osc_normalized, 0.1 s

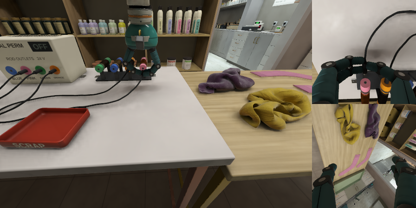R 452 -339 280, 70 -15 -70, 67 49 56, 126, tips 0 -75 146, 12 74 147, -12 74 147. L 552 129 51, 9 4 -100, -19 98 3, 3, tips 0 12 129, 12 -7 130, -12 -8 131. Base. Head 11 35. Camera 194 16 194, 80 15 -58, 19 -98 0

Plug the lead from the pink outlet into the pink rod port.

[0.000, 0.000, 0.000, 0.000, 0.000, 0.000, -1.00, 0.000, 0.000, 0.000, 0.000, 0.000, 0.000, 0.000, 0.000, 0.000, 0.023, 0.007, 0.000, -0.011, 0.019, 0.000, 1.00, 0.000, 0.000, 0.000, 0.000, 0.000, 0.000, 0.000, 0.000, 0.000, 0.000, 0.000, 0.000, 0.000, 0.000]
